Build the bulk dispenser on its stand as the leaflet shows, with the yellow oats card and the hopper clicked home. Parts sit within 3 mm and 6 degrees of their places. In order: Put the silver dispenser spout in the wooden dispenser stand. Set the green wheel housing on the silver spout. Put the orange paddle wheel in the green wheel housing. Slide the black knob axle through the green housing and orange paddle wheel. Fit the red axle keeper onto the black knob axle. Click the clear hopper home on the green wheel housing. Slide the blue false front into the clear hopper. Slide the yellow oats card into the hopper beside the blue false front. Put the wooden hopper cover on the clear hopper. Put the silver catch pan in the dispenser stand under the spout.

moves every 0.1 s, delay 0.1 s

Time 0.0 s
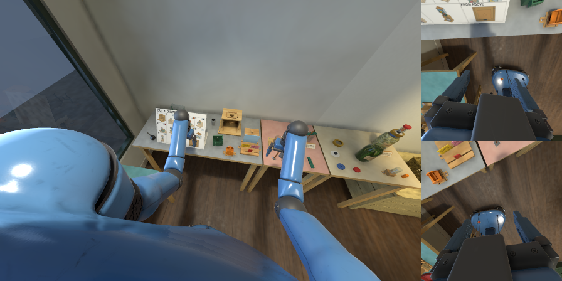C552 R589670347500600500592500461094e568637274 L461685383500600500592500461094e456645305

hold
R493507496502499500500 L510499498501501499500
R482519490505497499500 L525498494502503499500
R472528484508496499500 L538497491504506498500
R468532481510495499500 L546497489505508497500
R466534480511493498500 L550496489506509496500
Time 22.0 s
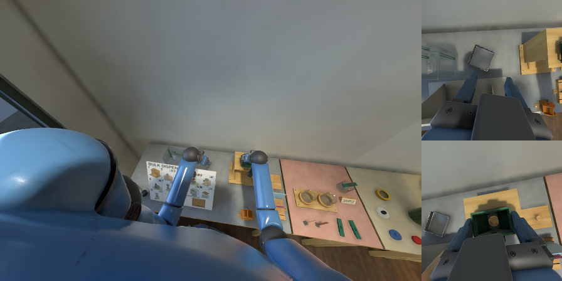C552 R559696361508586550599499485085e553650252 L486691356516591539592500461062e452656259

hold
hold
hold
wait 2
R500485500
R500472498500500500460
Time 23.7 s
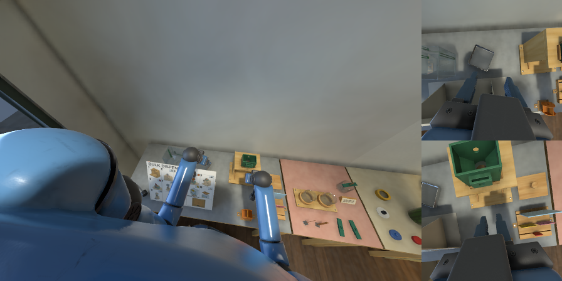C552 R556702327506593537599500486022e552656225 L486691356516591539592500461062e452656259

R498532456495500501500
R498532456496500501500
R498532456496500501500
R497531458496500500500
R497526465497500500500
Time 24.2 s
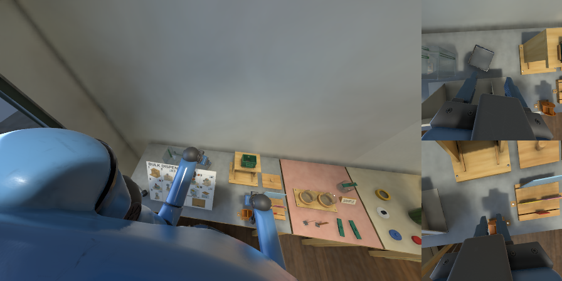C552 R555720302504596529599500486022e552655206 L486692356516591539592500461062e452656259

R498519473498500500500
R499510485
R499503496499500500500
R500500501
hold
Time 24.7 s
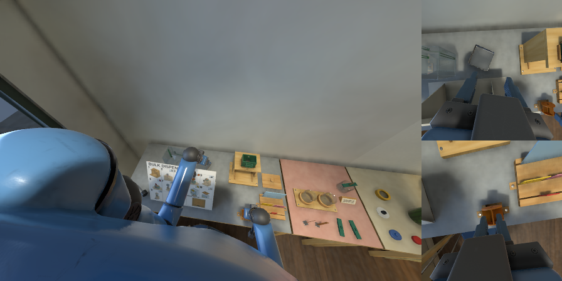C552 R554729290504597526599499486022e553653198 L486691356516591539592500461062e452656259

R500500500
hold
hold
R501512500500500501500
R501523500500501501500
R500522500
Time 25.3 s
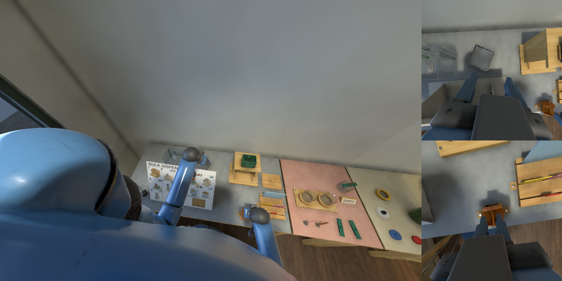C552 R554731290504597525599500486022e553653198 L486691356516591539592500461062e452656259

R500517500
R500509500
hold
hold
R500500500500500500478
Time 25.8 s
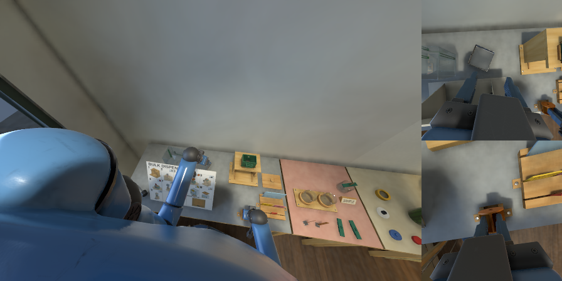C552 R554738290503597525599500485022e552654200 L486692355516591539592500461062e452656259

R500500500
hold
hold
hold
hold
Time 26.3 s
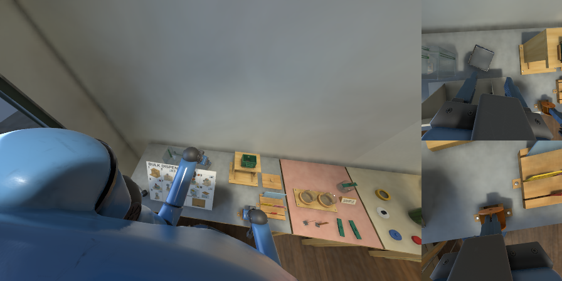C552 R554738290503597525599500485002e552654200 L486692355516591539592500461062e452656259

hold
hold
R500487501500499500500
R500473504
R500465515500499500500
R499461527500498500500
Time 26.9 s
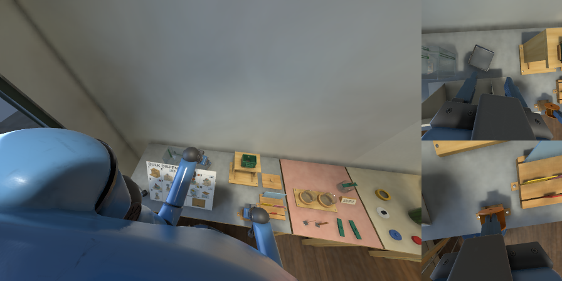C552 R554731292503597525599500486002e552653199 L486692355516591539592500461062e452656259

R499458533500498500500
R500458534
R501458534500499500500
R501458534
R501458534
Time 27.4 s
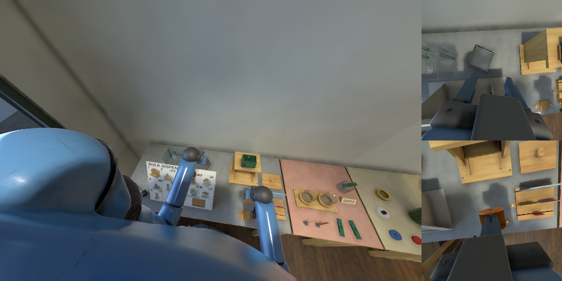C552 R554708310502597526599500489002e552656213 L486692355516591539592500461062e452656259

R502458535
R502460536
R502462538
R503464540
R504466543500501500500
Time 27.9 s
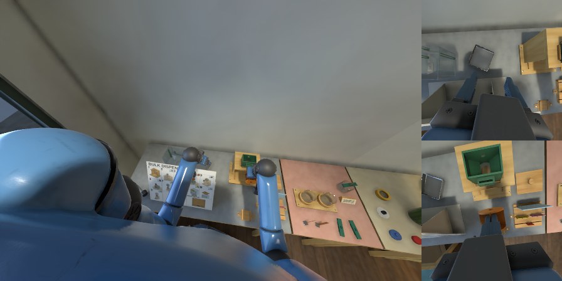C552 R555685330502597526599500489002e553655236 L486692355516591539592500461062e452656259

R505473546
R506480548501502500500
R506491545501502500500
R507500539
R505508525500501500500
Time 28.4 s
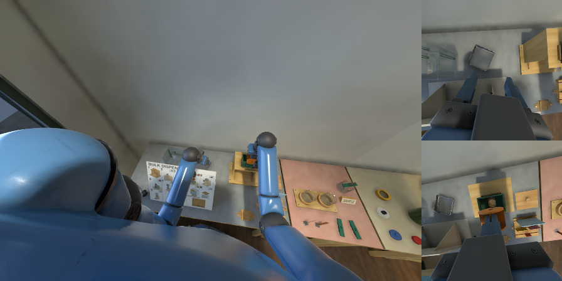C552 R558675355503597525599500486002e554645263 L486692355516591539592500461062e452656259

R502511512
R501508503
hold
hold
hold
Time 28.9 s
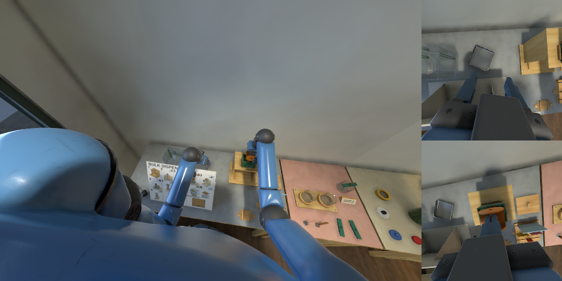C552 R560679360503597526599501486002e554642268 L486692356516591539592500461062e452656259

hold
R499504500
R498508499
R499509499
R500507499
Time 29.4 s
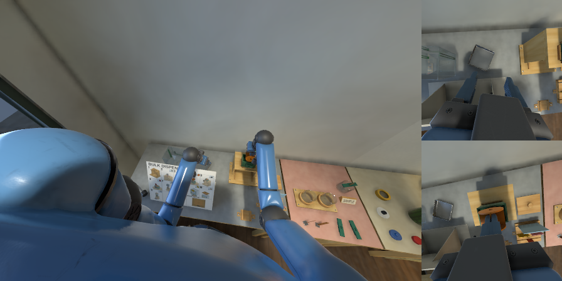C552 R559681360503597525599500486002e554643267 L486692355516591539592500461062e452656259

hold
R500501500
hold
hold
R500510500
R500521499
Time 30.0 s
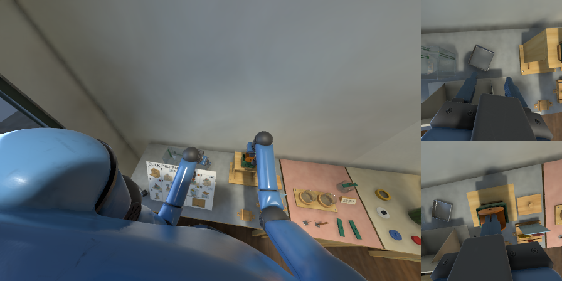C552 R559683360503597525599501486002e554643267 L486692355516591539592500461062e452656259

R500523499501500499500
R500519500
R499514500
R499510500
R500505500
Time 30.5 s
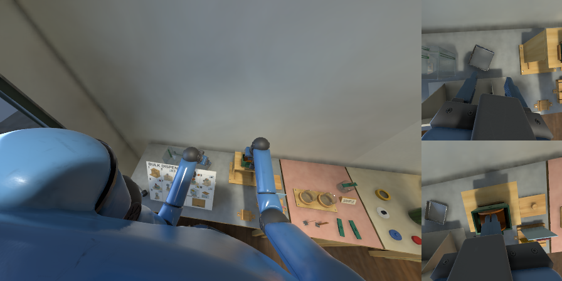C552 R559693360504596526599500486002e554644265 L486692355516591539592500461062e452656259

hold
hold
R500501499500500500514
hold
hold
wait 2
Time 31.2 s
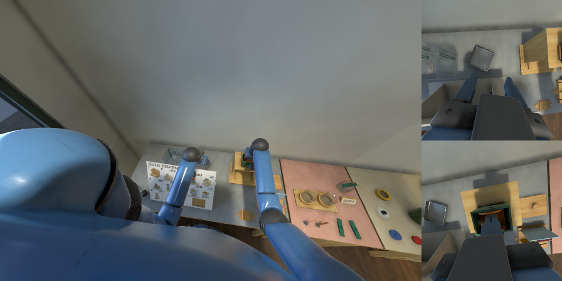C552 R559694360504596526599500486007e554644265 L486692355516591539592500461062e452656259

hold
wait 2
R500487500500500500534 L484494502497497499500
R501475497 L468489505494493499500
R507476485502500500500 L458490510493491500500
R514486470504499500500 L454494515492490500500
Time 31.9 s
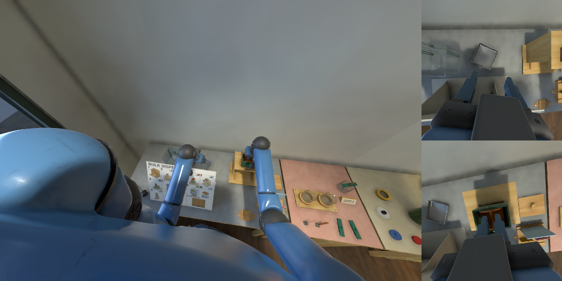C552 R559689360504596527599500486016e554644265 L479689357515592535594498466062e452656261

R519498461504499499500 L452497517492489500500
R521509457503500499500 L452499516492489500500
R522517457503500500500 L451501515492489500500
R522520459503500500500 L450503514492488500500
R521523461503500499500 L449505512492488500500
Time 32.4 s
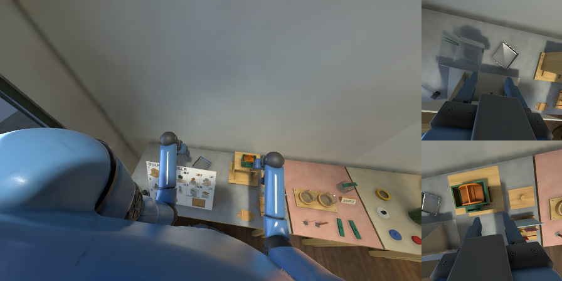C552 R569689339504594533599500487050e555653243 L453688365510597524599493486062e452655275

R520526463502500499500 L449507509492488500500
R520528464502500499500 L449509507492488500500
R520529464503500499500 L450510504492487500500
R520530466 L450511501493487500500
R520532467502500500500 L451512497493487500500
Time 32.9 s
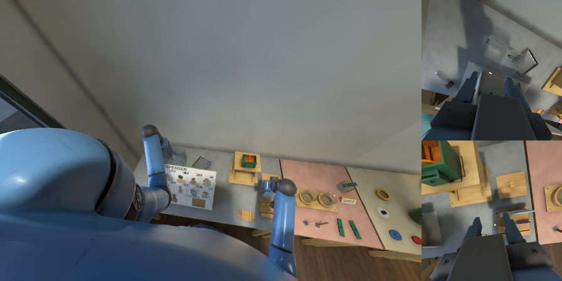C552 R581704319505592538599500487050e552656220 L425692370508599510599491510062e444651290

R520534468 L452515492493486500500
R519534469501501499500 L454517488493486500500
R519534470502501499500 L457519482492486500500
R518533471 L460521476493486500500
R515528475 L466523471494486500500
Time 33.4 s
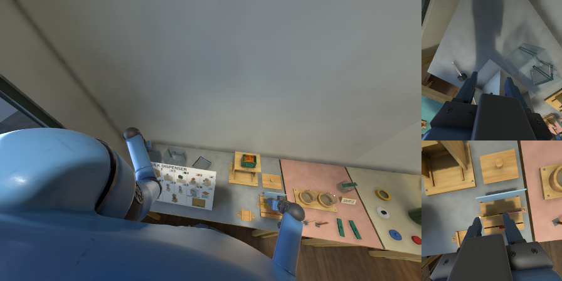C552 R592722301505591541599500487050e546655211 L399701365508600498593493537062e434647296

R511522480 L471525466494487499500
R506512489 L478526463494487499500
R502503496 L484527461495488500500
R500500500 L491529459496489500500
L496529459497489499500
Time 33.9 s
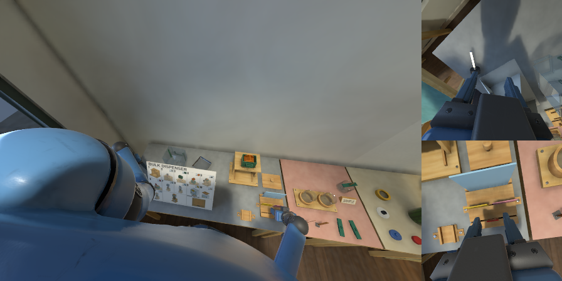C552 R597732293506591542599500486050e544655210 L384715346511599489580497560062e429648291

L502530459497489499500
L506530462497490500500
L509527469498492500500
L509522478499494500500
L505512488499497500500
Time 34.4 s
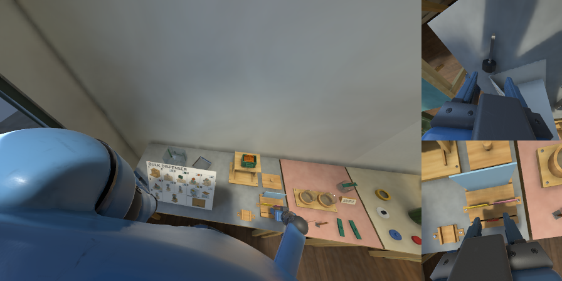C552 R596732293506591542599500486050e544655210 L385732325515598487567499574062e433652281

L502503496
L500500500
hold
hold
L499509501
L499520501
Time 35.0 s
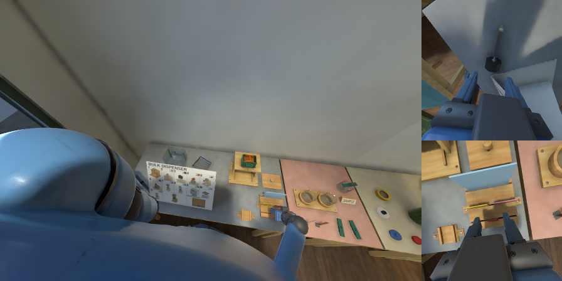C552 R596732293506591541599500486050e544655210 L387735322516598486565500576062e434652279

L500525500
L500525500
L499520500
L499514500
L500507500
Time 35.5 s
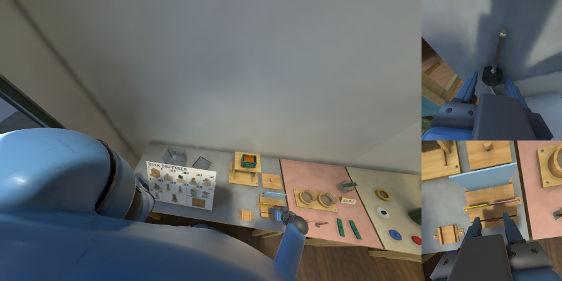C552 R596732293506591541599500486050e544655210 L386747322516598486565500576062e429650284

hold
hold
L500499500500500500471
hold
L500500500
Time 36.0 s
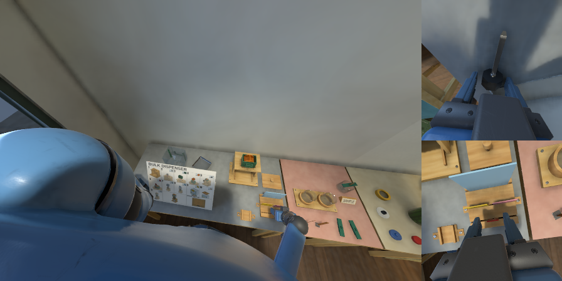C552 R596732293506591542599500486050e544655210 L386749322516598486565500576062e428649285

hold
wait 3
L500500500500500500491
hold
hold
L500485503502500500500
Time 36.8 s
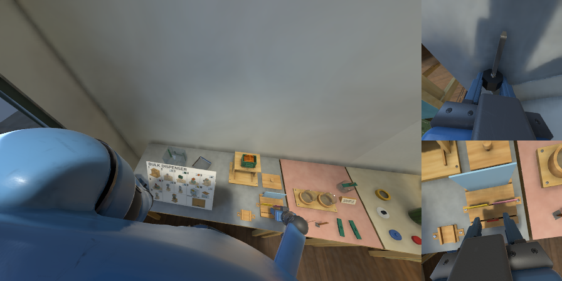C552 R596732293506591542599500486050e544655210 L386749322516598486565500576039e428649285

L499470508503500499500
L497462520504501499500
L496460532505502499500
L496462539504502499500
L497465542503502499500
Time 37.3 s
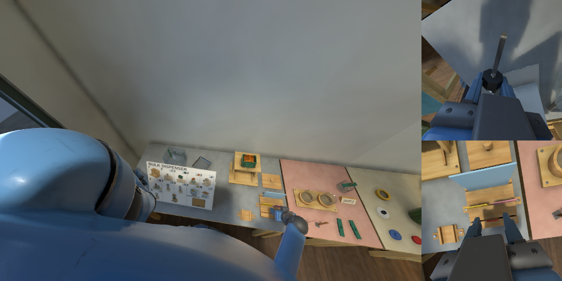C552 R596732293506591542599500486050e543655211 L385732333516598493567494574039e431651284

L502465543503503499500
L507465540503503499500
L514464538504504500500
L520464535504505500500
L527467532503506500500
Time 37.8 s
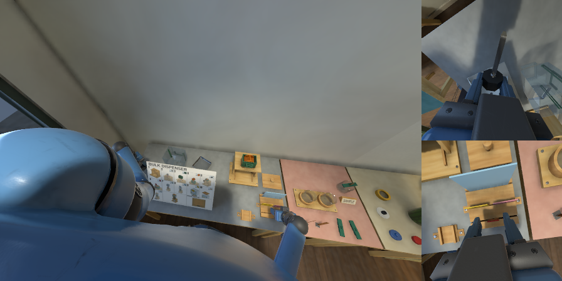C552 R597732293506591541599500486050e544655210 L389712355517599498571489569039e428647293

L533470530502506500500
L539474526502507501500
L543478521501508501500
L548484514501509501500
R500500499501500500500 L551488509501509500500
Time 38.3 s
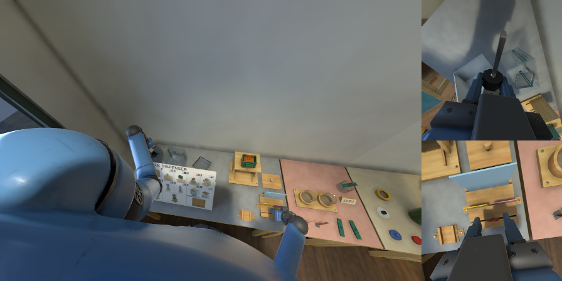C552 R596732293506591541599500486050e544655210 L410698369515599499580489559039e435647298

L553493504500508500500
L553496500500508501500
R500499500 L554499496500509501500
L553501493500509501500
L552503491500508501500
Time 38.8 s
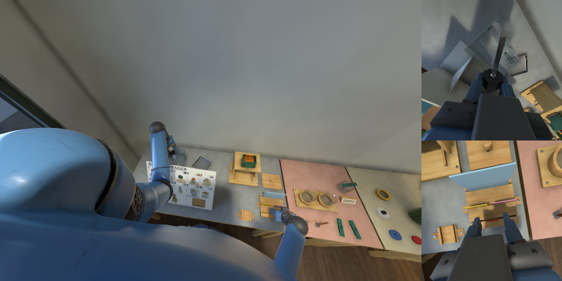C552 R596732293506590542599500486050e543655210 L439695370512599497589491544039e446650295

L552505488499508501500
L551505486499508501500
L551506485499508500500
L551506483499508500500
L551507482498508501500
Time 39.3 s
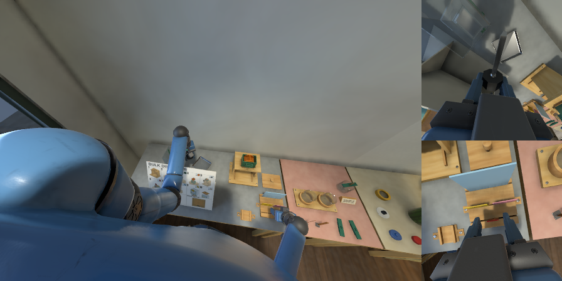C552 R596732293506590542599500486050e543655210 L468698363509599494595493530039e455652288

L550507481498508501500
L549506480498508500500
L549506479499507500500
L549506478499507500500
L548505476498507501500
